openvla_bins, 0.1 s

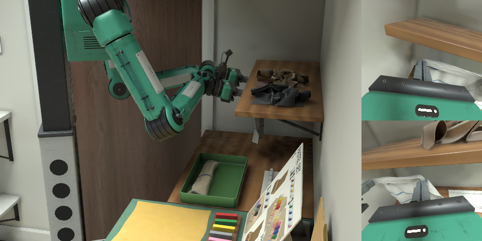R 272 -95 1856, 97 22 9, 1 36 -93, 2. L 315 -160 2021, 97 23 6, -3 35 -94, 2. Base. Camera 1629, -1 -94 -35

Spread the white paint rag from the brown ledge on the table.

128 126 127 129 128 127 0 128 125 127 129 129 127 0 128 128 128
